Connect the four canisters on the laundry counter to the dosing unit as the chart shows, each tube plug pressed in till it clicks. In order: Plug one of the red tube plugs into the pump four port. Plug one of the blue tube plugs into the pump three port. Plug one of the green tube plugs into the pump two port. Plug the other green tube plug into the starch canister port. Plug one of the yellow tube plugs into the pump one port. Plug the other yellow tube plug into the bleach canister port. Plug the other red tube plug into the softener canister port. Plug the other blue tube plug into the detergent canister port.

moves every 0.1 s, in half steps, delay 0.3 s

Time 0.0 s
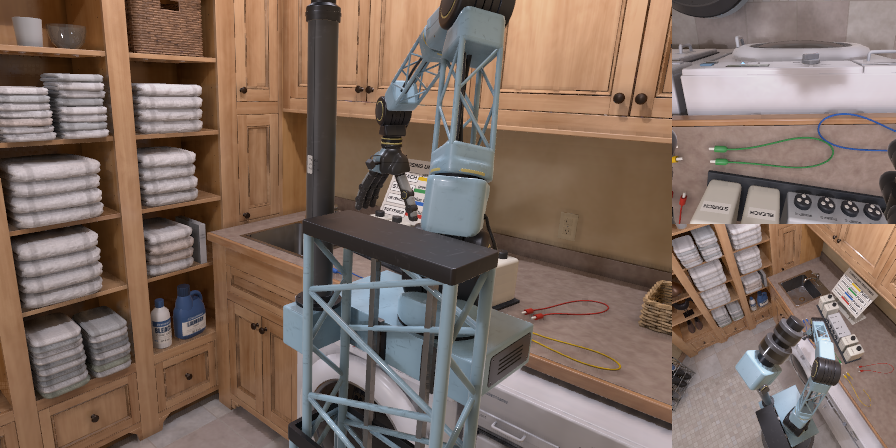C516 R539587605500600500432500573152t500408676i530590678m500590678r470590678e565463507

hold
B500500502
B499500508
B497500517
B496500525
B495500533
R497500499 B494500540
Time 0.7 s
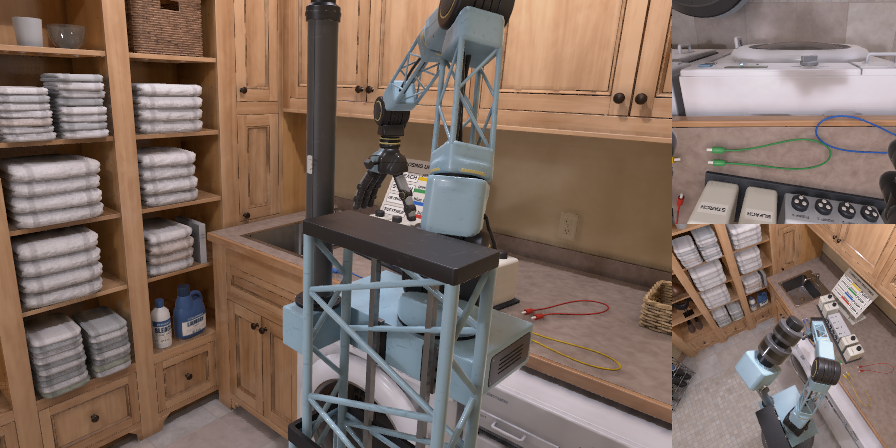C516 R535587605499600500430499571152t500408676i530590678m500590678r470590678e563463507

B494500547
B493500553
B491499560
B490499565
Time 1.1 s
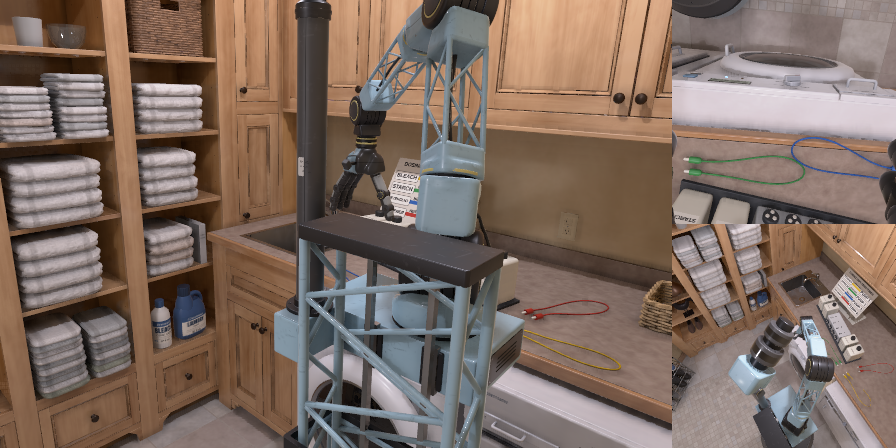C516 R514587601500600500422500563152t500408676i530590678m500590678r470590678e554463508

R497498497 B490499569
B490499572
B489499575
B488499577
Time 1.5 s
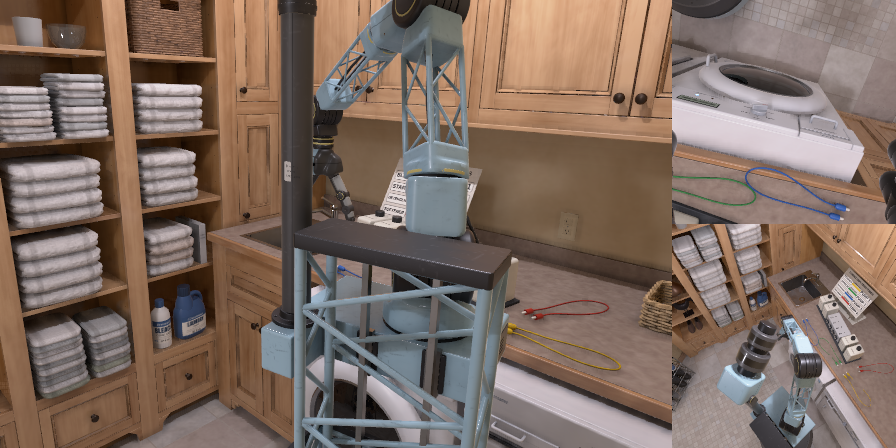C516 R481587591500600500411500546152t500408676i530590678m500590678r470590678e539463506

B488499578
B489499578
B489499577
B489499575
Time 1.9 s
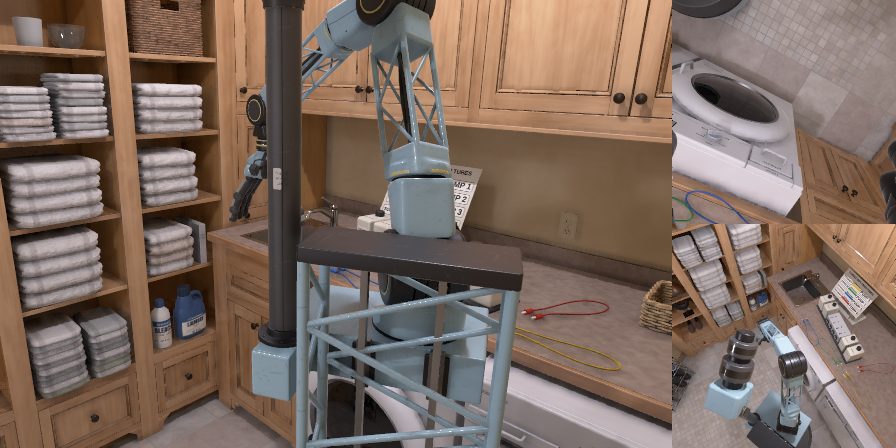C516 R446587570500600500403500525152t500408676i530590678m500590678r470590678e522463501

B489499573
B490499570
B491499565
B491499560
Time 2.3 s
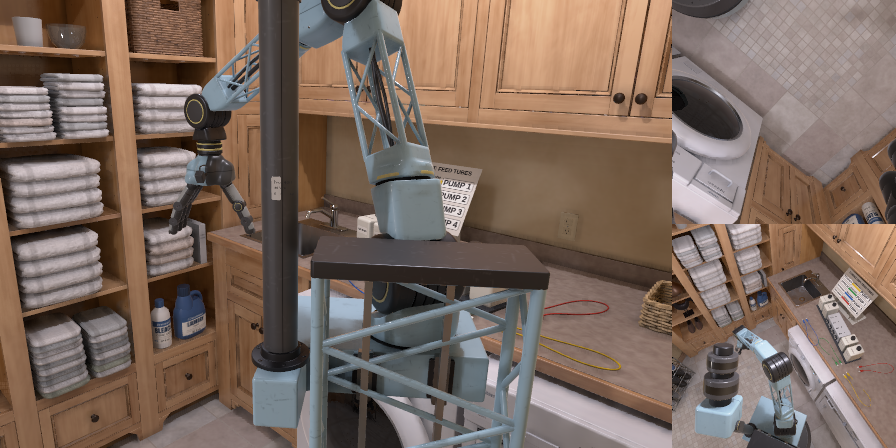C516 R417587542500600500400500502152t500408676i530590678m500590678r470590678e506463492

B492499555
R502500501 B493499548
B494500541
B495500534
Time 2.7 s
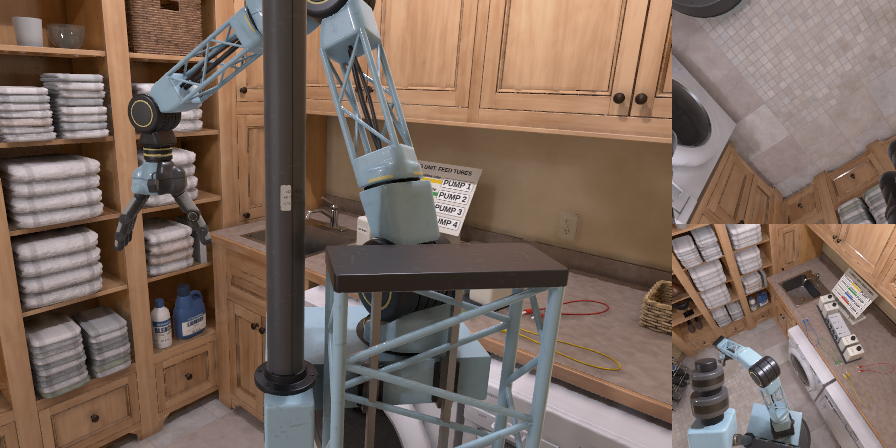C516 R399587515500600500401500484152t500408676i530590678m500590678r470590678e496463482

B496500527
B497500519
R501500503 B499500511
R502500504 B502500505
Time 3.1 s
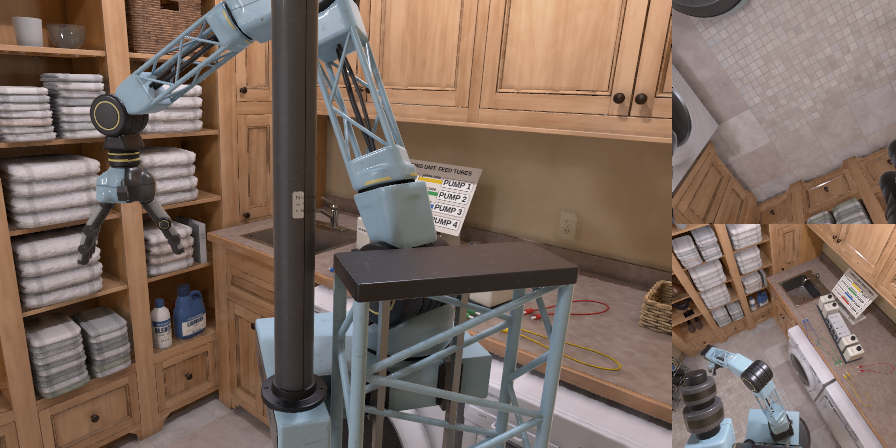C516 R391587498500600500404500473152t500408676i530590678m500590678r470590678e490463476

B508500506
B517500511
B527500519
B537501526
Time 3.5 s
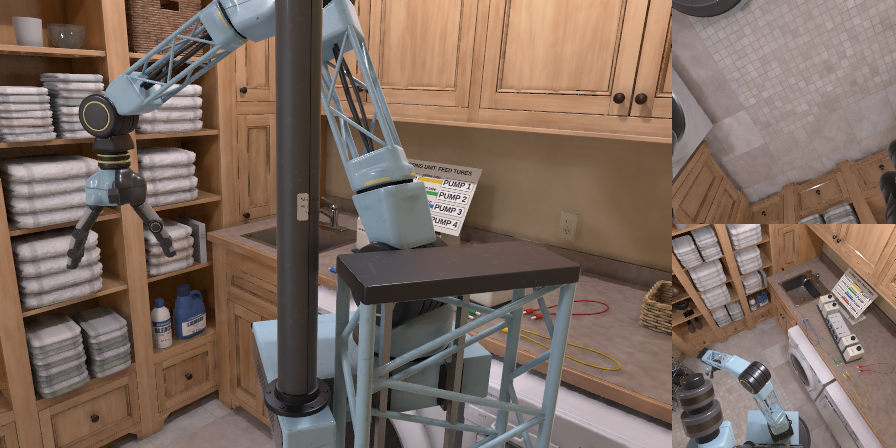C516 R389587496500600500404500471152t500408676i530590678m500590678r470590678e489463476

R499500502 B545501532
B552501535
B558502539
B563502543
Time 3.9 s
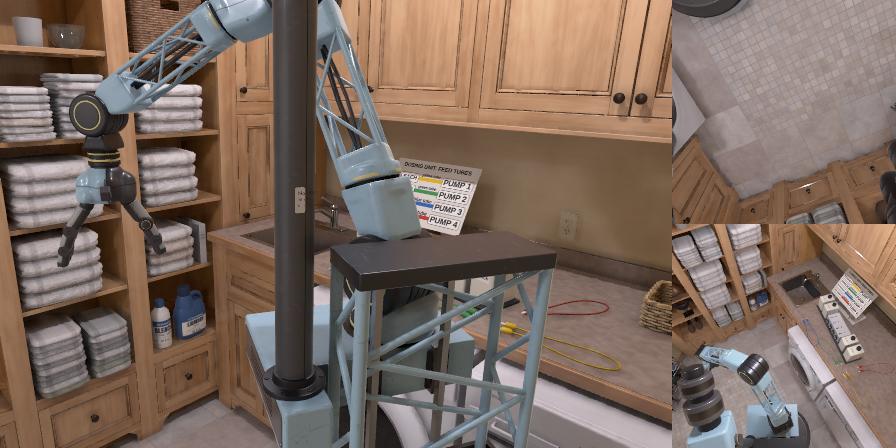C516 R380587500499600500407499464152t500408676i530590678m500590678r470590678e481463487

B567503544
B569503546
R499500499 B569503545
B568503544
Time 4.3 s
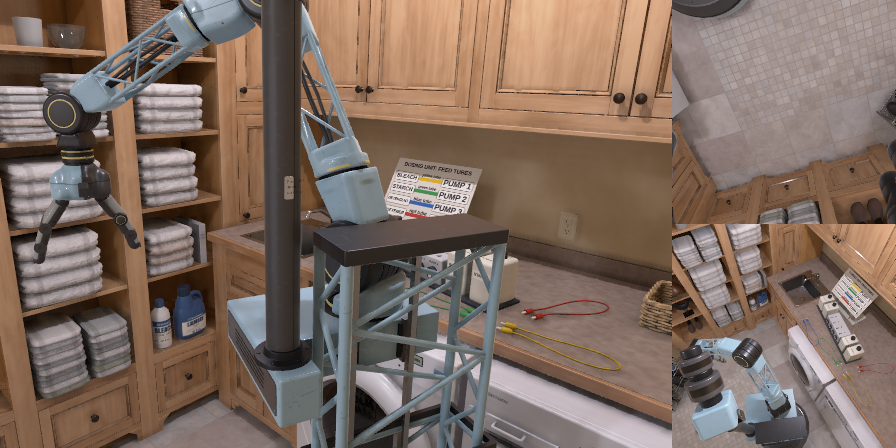C516 R362587506500600500412499453152t500408676i530590678m500590678r470590678e464463505

B565503542
B561502539
B556502536
B549502533
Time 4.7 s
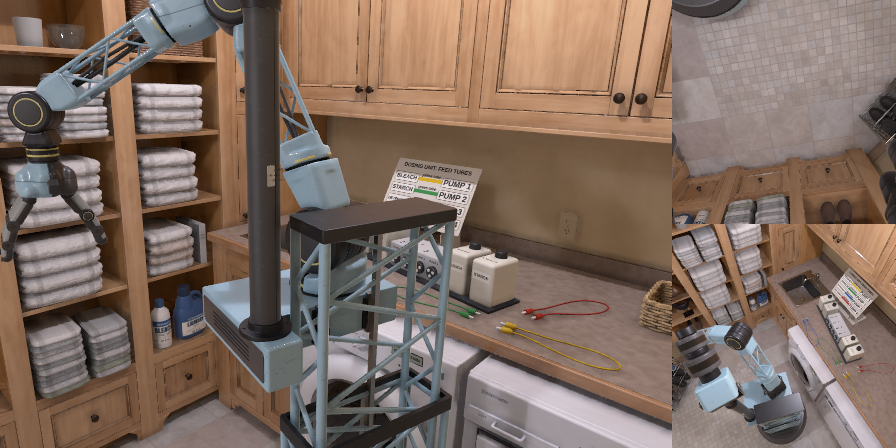C516 R342587509500600500419500441152t500408676i530590678m500590678r470590678e444463522

B541501527
B533501520
R504498502 B524501515
B513500509
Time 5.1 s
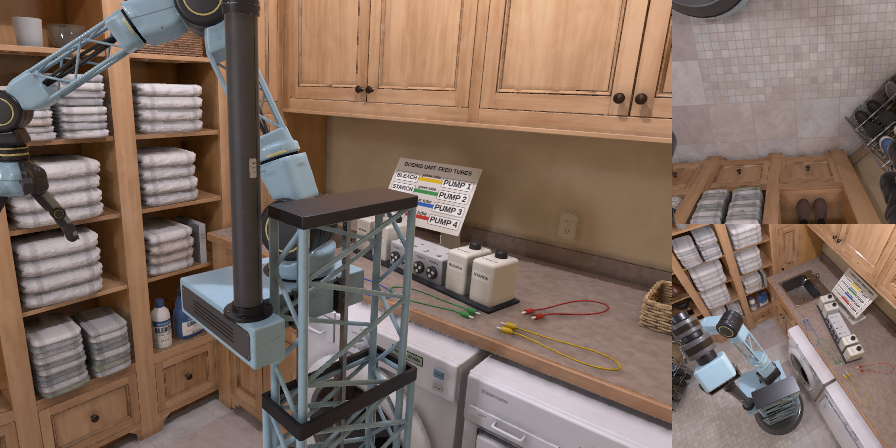C516 R328588510500600500425500434152t500408676i530590678m500590678r470590678e427463534

B505500500
R503498498 B503500491
B506500480
R497502507 B510500468
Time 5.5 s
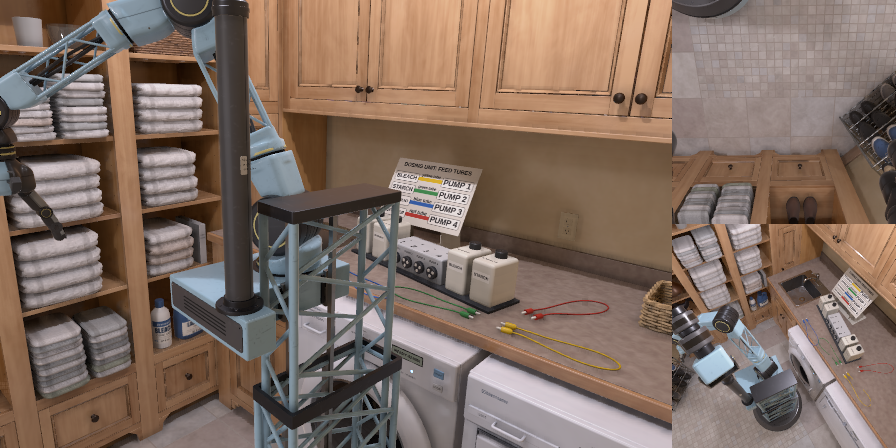C516 R323587511500600500427500432152t500408676i530590678m500590678r470590678e422463537

B514500457
R501500504 B517500448
B519499440
B521499433
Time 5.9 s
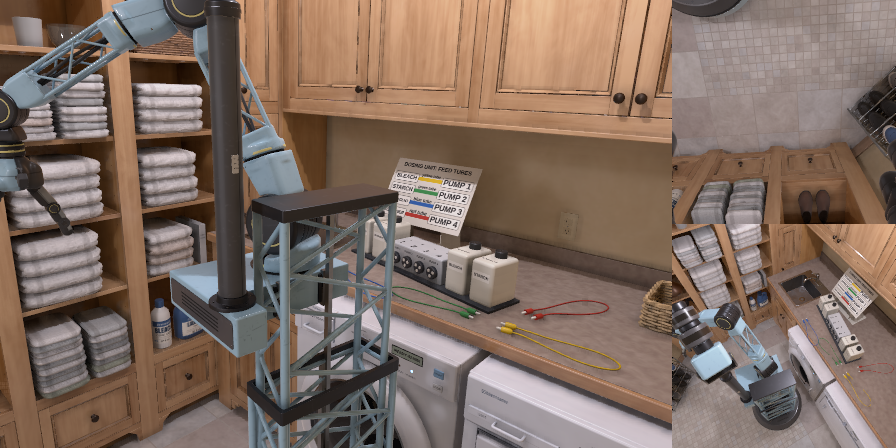C516 R321587528500600500421500438152t500408676i530590678m500590678r470590678e421463545

R501498504 B523499429
B524499427
R502500501 B524499426
B523499428
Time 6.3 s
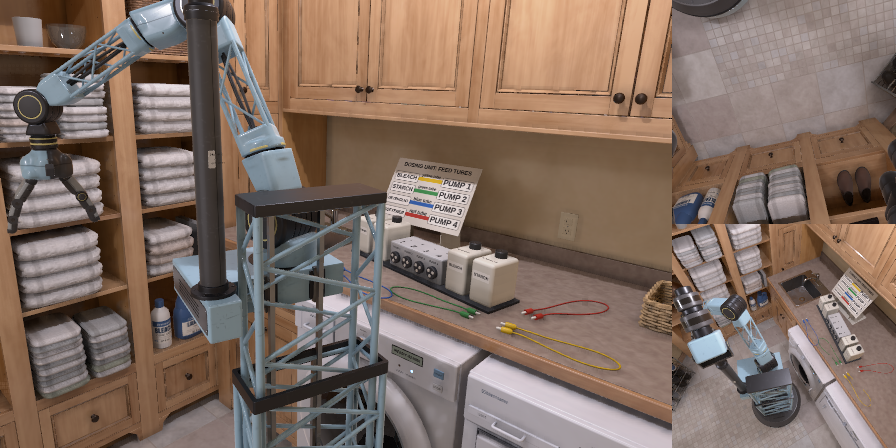C516 R322587567500600500411500455152t500408676i530590678m500590678r470590678e424463564

B522499432
B520499438
B518499446
B515499455
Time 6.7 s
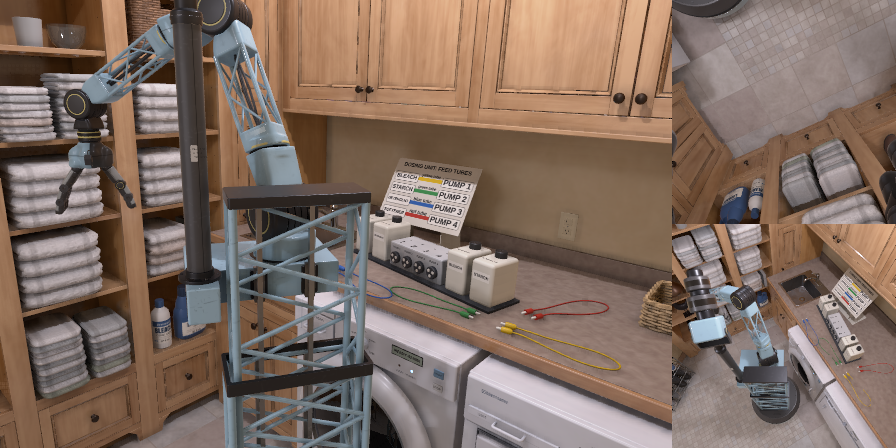C516 R331588608500600500403500474152t500408676i530590678m500590678r470590678e430463583

R500498496 B511499466
B507500478
B504500491
R498500495 B501500498
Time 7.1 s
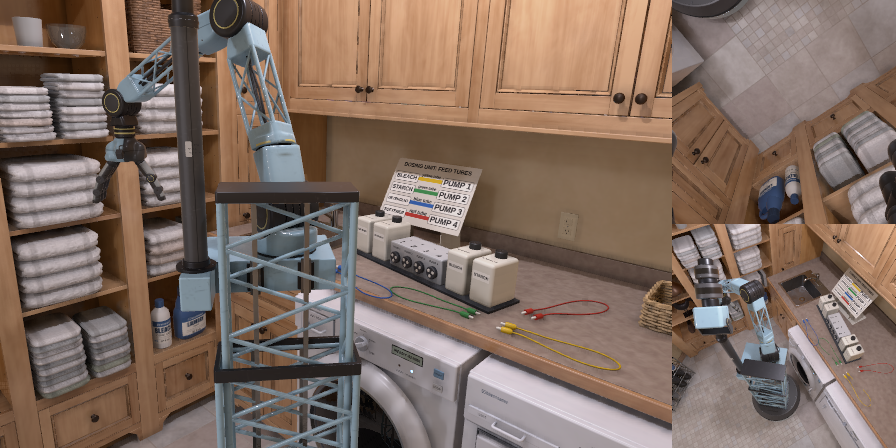C516 R342587633499600500401499488152t500408676i530590678m500590678r470590678e437463595

B501500499
B501500497
B502500495
B502500493
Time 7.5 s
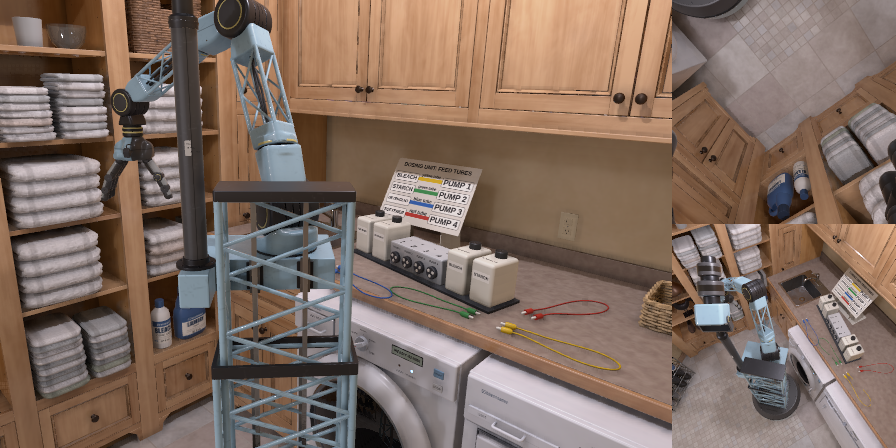C516 R344587636500600500400500490152t500408676i530590678m500590678r470590678e438463596

B503500492
B503500490
B503500488
B504500487
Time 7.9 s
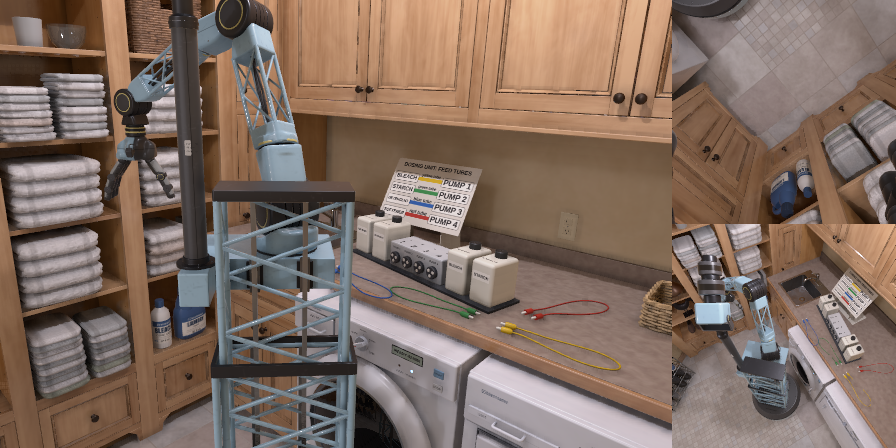C516 R346587639500600500400500492152t500408676i530590678m500590678r470590678e439463598

B505500486
B505500485
B505500484
B505500484
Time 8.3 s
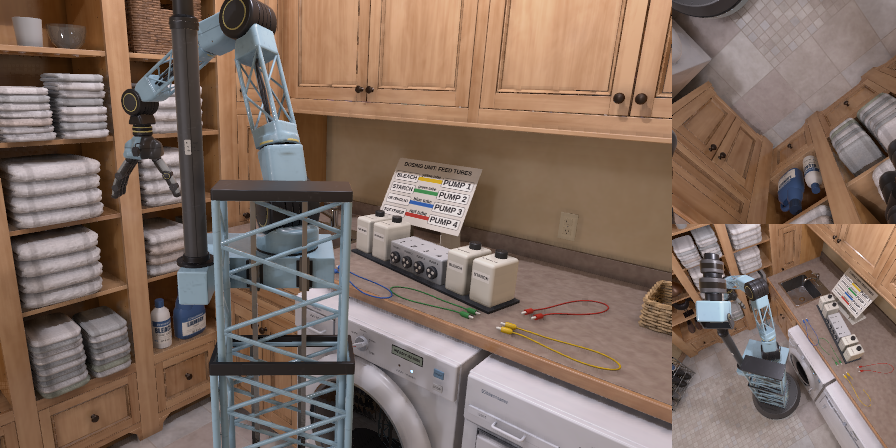C516 R349587646500600500400500496152t500408676i530590678m500590678r470590678e441463601

B506500483
B506500482
B506500482
B506500483
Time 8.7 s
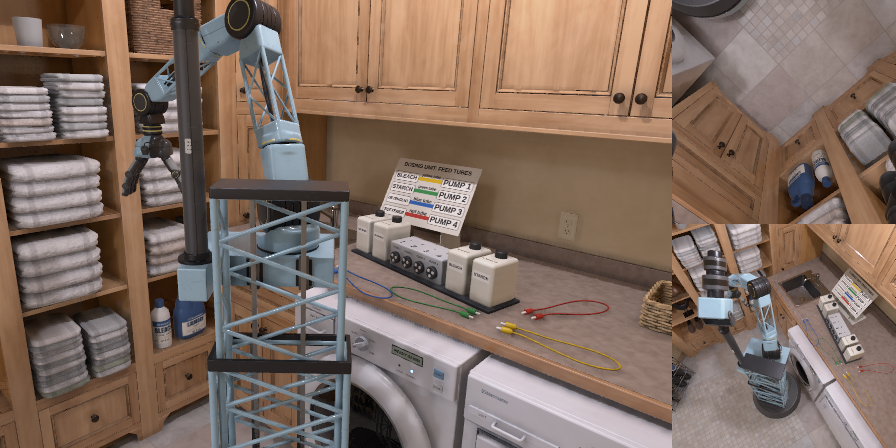C516 R355587654500600500400500501152t500408676i530590678m500590678r470590678e444463604

B506500483
B505500482
B505500483
B505500484
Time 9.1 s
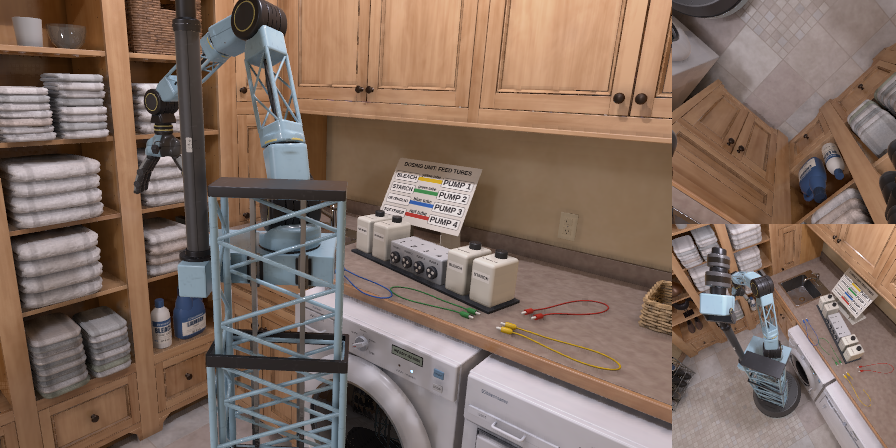C516 R361587662500600500400500506152t500408676i530590678m500590678r470590678e447463608

B505500485
B505500486
B505500487
B504500488
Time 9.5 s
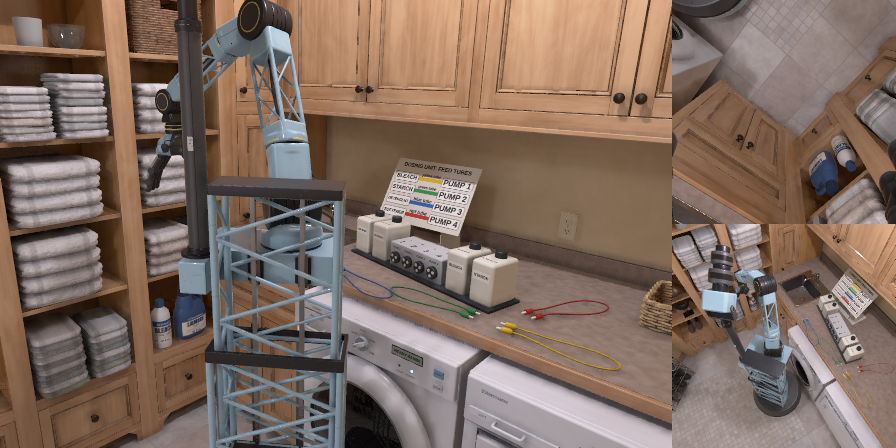C516 R367587670500600500401500511152t500408676i530590678m500590678r470590678e451463612

B504500489
B503500490
B502500492
B502500494
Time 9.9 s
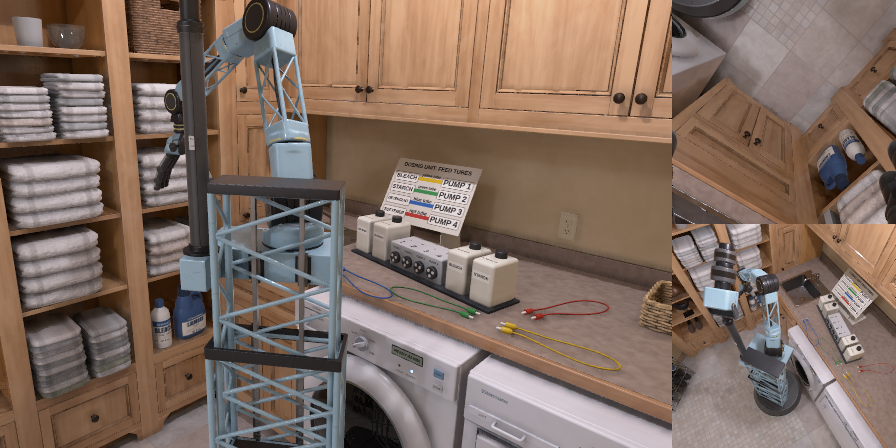C516 R372587675500600500401500515152t500408676i530590678m500590678r470590678e453463614

B502500496
B501500497
hold
hold
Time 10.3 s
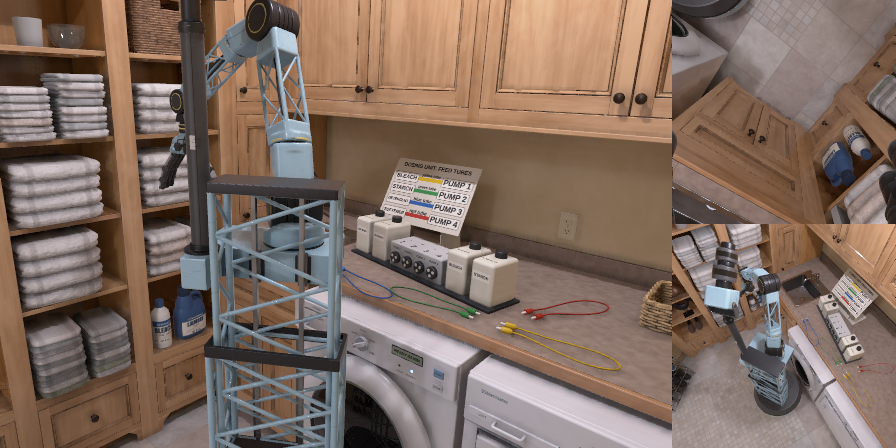C516 R374587678500600500401500517152t500408676i530590678m500590678r470590678e455463615

B501500499
B501500497
B502500495
B502500494
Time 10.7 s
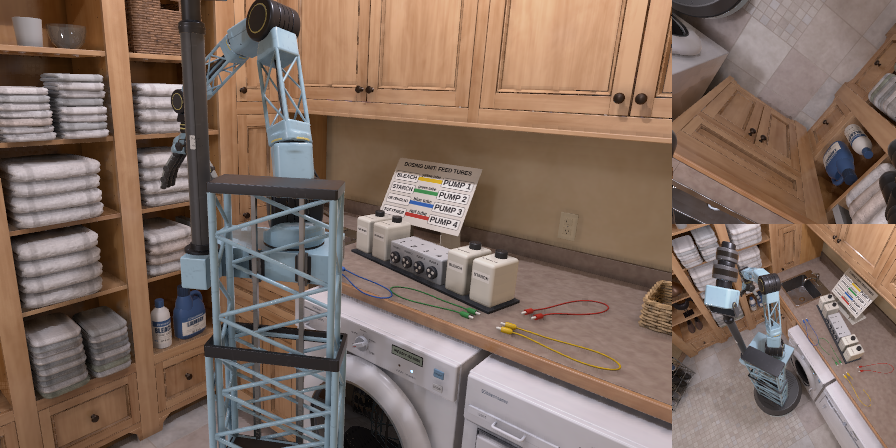C516 R375587679500600500401500517152t500408676i530590678m500590678r470590678e455463616

B502500493
B502500492
B503500491
B503500491
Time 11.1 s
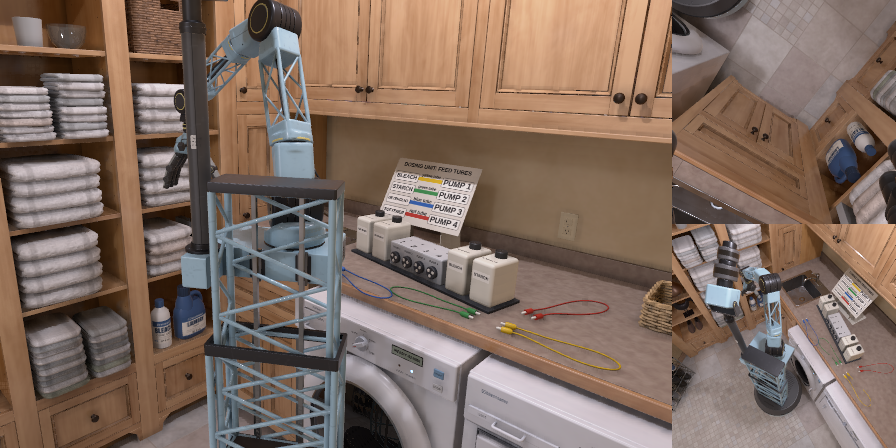C516 R377587681500600500402500519152t500408676i530590678m500590678r470590678e456463617

B503500492
B502500493
B502500493
B502500493
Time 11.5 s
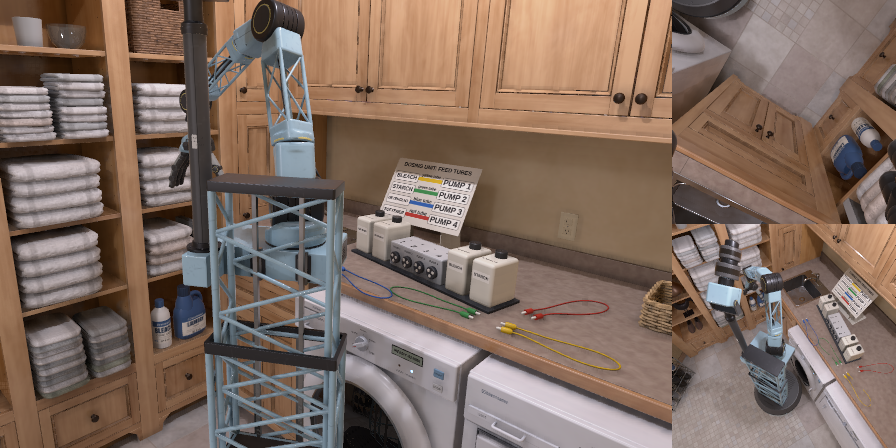C516 R381587685500600500402500521152t500408676i530590678m500590678r470590678e458463618

B502500495
B498499506
B495497517
B496497518
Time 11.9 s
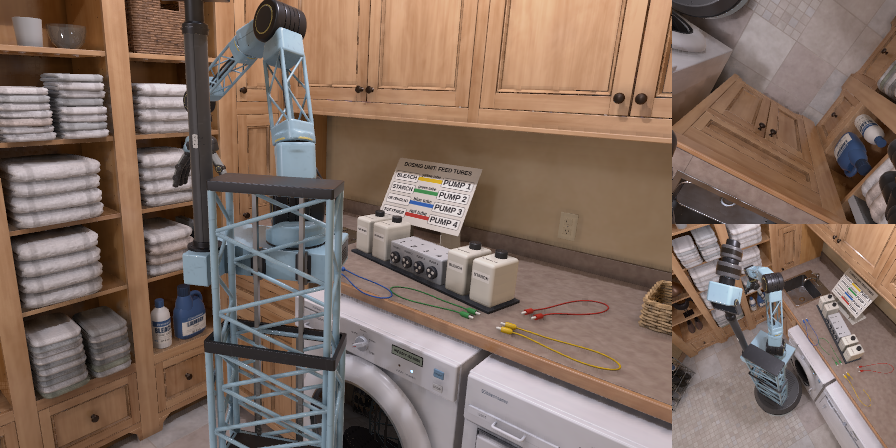C516 R383587686500600500403500523152t500408676i530590678m500590678r470590678e459463619

hold
hold
hold
hold
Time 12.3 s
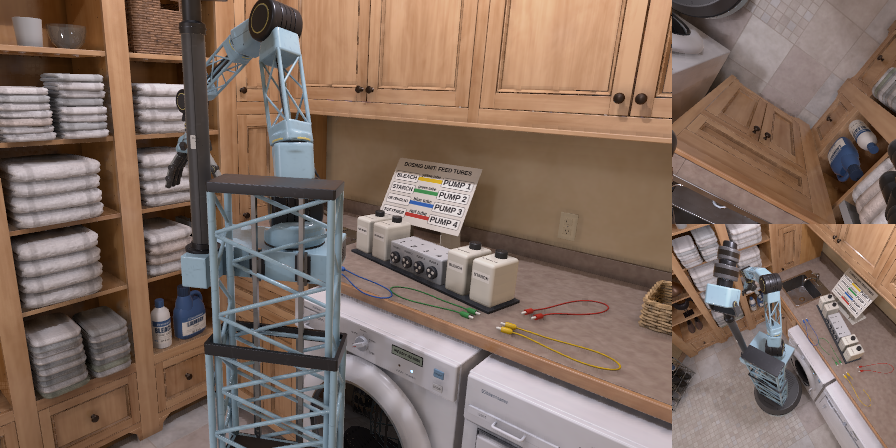C516 R377587682500600500402500519152t500408676i530590678m500590678r470590678e457463617

hold
hold
hold
hold
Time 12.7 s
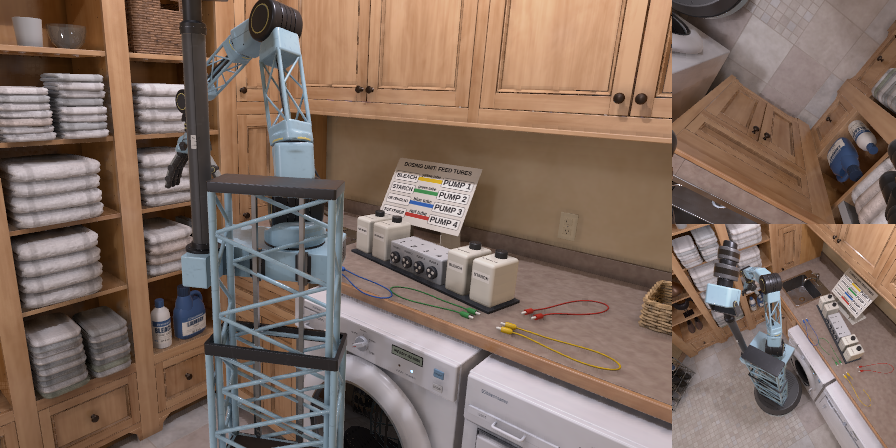C516 R377587682500600500402500519152t500408676i530590678m500590678r470590678e456463617

hold
B500500500
hold
hold
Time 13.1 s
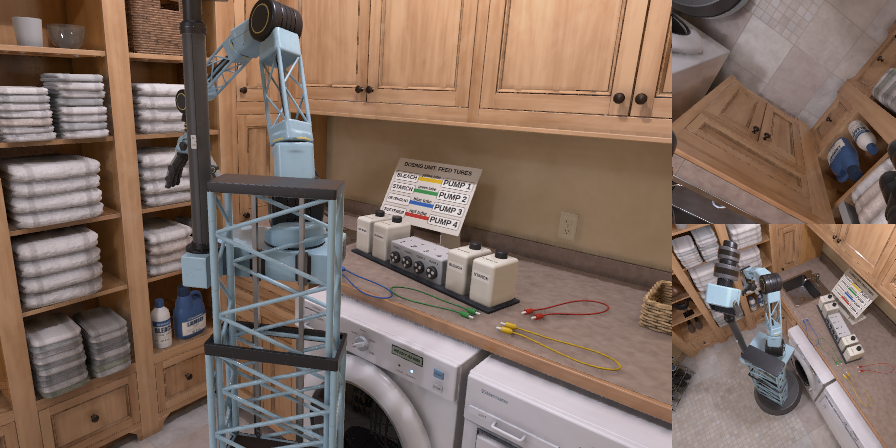C516 R378587682500600500402500519152t500408676i530590678m500590678r470590678e456463617

hold
hold
hold
B499500503
B498500507
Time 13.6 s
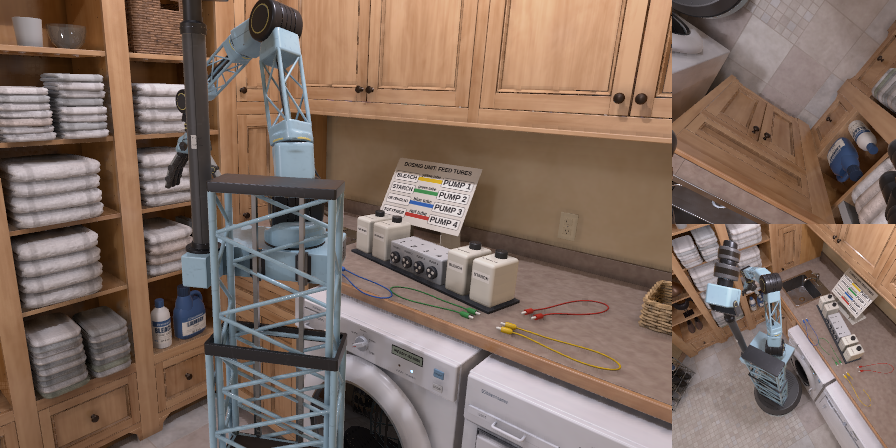C516 R378587682500600500402500519152t500408676i530590678m500590678r470590678e456463617

B497500508
B497500506
B501500498 E497500
R504500502 E482500
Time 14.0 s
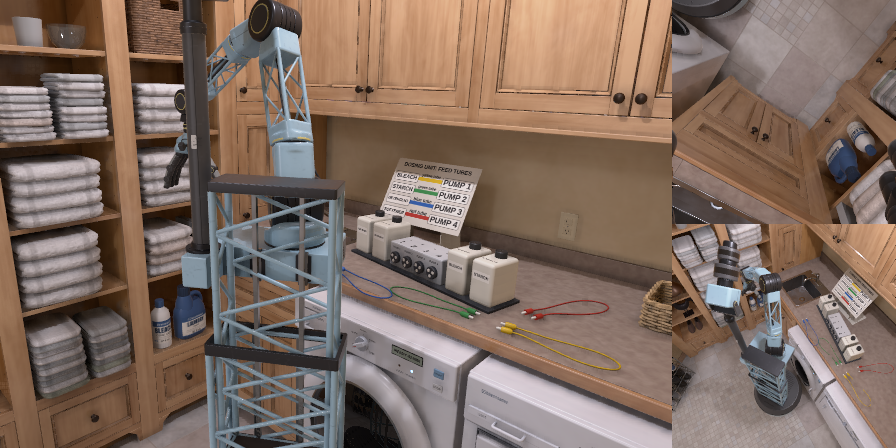C516 R376587680500600500402500518152t500408676i530590678m500590678r470590678e455463616

E454500
R498500498 E420500
R494498492 E389500
R500500500 E366500
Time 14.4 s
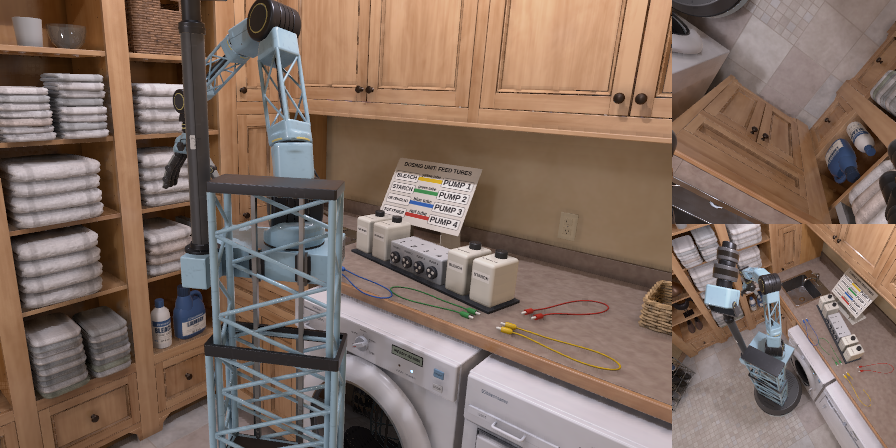C516 R376588681499600500402500518152t500408676i530590678m500590678r470590678e456463616

E356500
E359500
E376500
E403500
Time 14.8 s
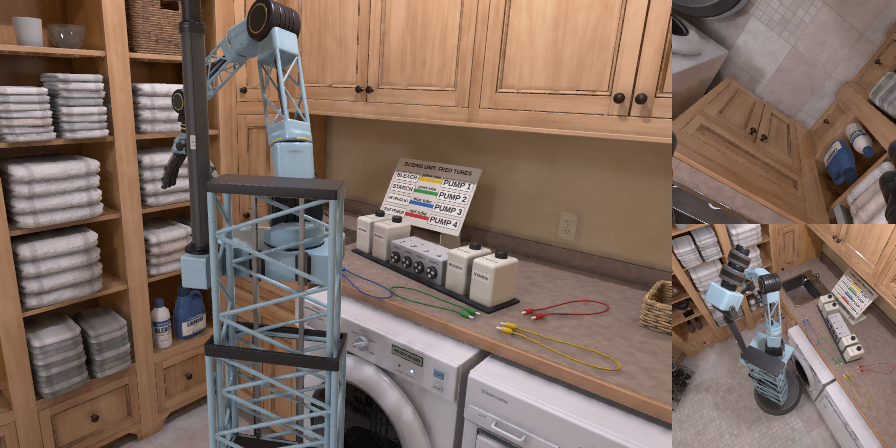C516 R376588680500600500402500518152t500408676i530590678m500590678r470590678e455463616

E439500
hold
hold
hold
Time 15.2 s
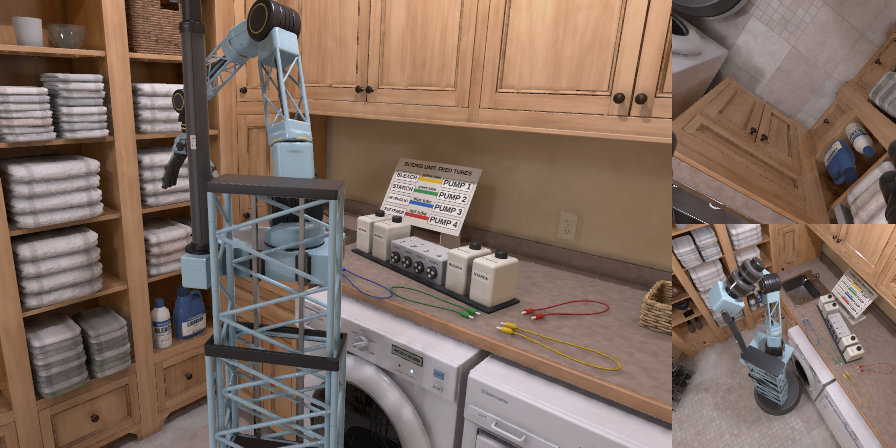C516 R375587680500600500402500518152t500408676i530590678m500590678r470590678e455463616

hold
hold
hold
hold
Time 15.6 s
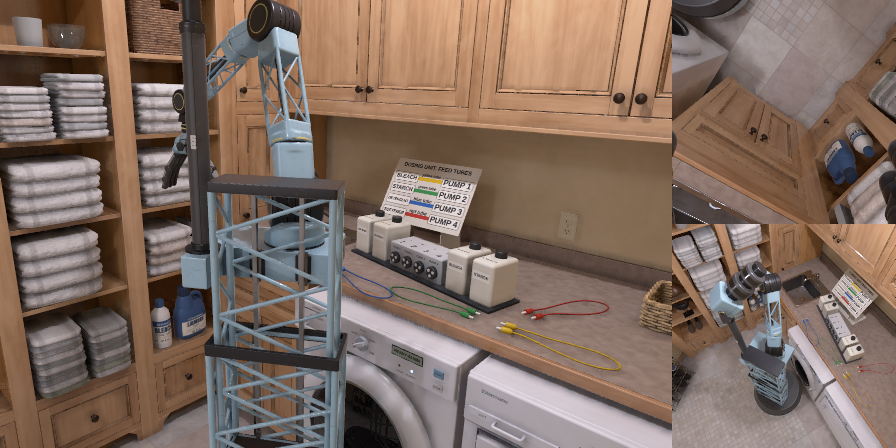C516 R375587680500600500402500518152t500408676i530590678m500590678r470590678e455463616

Ri500504498r500504498
Ri500515493r500515493
Ri500524487r500524487
Ri500528483r500528483
Ri500522485r500522485
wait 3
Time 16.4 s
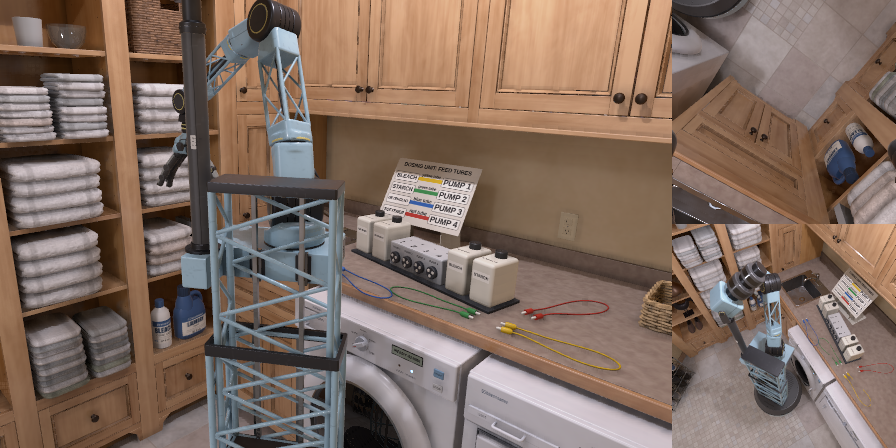C516 R375587680500600500402500518152t500407676i530617664m500590678r470617664e455463616

R513480498500510500500t500501500m500499500
R527462498499522502500t500504500m500496500
R551454493497534501500t500508500m500492500
R573458491497544501500t500510500m500490500
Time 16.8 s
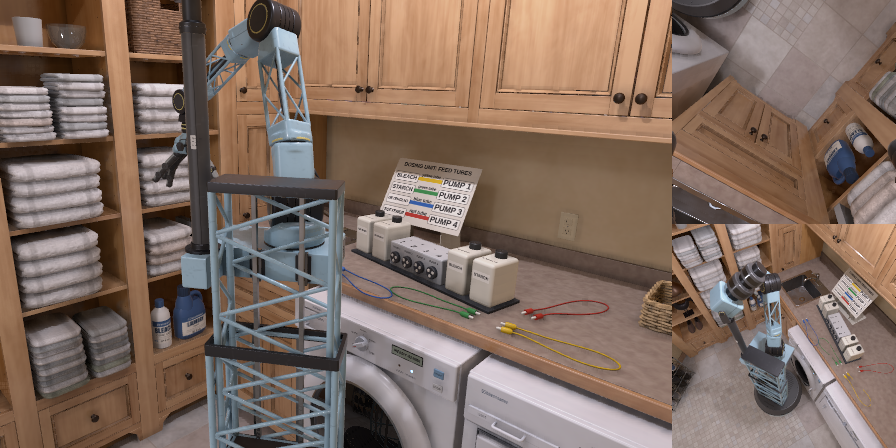C516 R376587680500600500402500518152t500407676i530624657m500590678r470624657e456463615

R595466490497552501500t500511500m500490500
R610472485496556500500t500509499m500490499
R617476480496556500500t500507499m500490499
R617482480496556500500t500506499m500489499
